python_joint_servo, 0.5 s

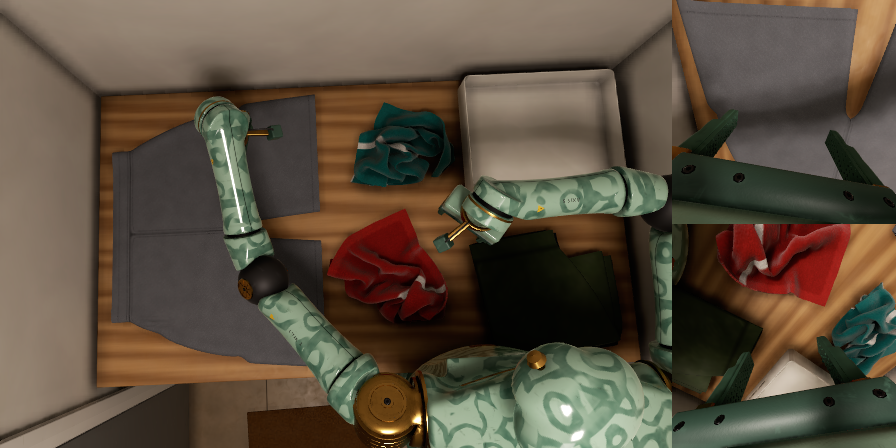R joints 111 2 -86 96 -118 115 -84, 406 62 1006, 0 0 -100, 64 77 -1, 80. L joints 73 42 -24 57 102 -144 129, 585 497 925, 1 0 -100, -98 19 -1, 110. Torso joints 260. Base. Camera 272 311 2025, 14 0 -99, -5 -100 0
right.servo_j([1.930, 0.042, -1.503, 1.669, -2.053, 1.999, -1.470])
right.gripper.move(0.080)
left.servo_j([1.267, 0.739, -0.427, 0.988, 1.778, -2.509, 2.253])
left.gripper.move(0.110)
torso.move(0.260)
base.move(0.000, 0.000, 0.000)

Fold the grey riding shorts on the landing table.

right.servo_j([1.848, -0.014, -1.481, 1.632, -2.153, 2.030, -1.118])
right.gripper.move(0.067)
left.servo_j([1.266, 0.740, -0.427, 0.990, 1.782, -2.512, 2.256])
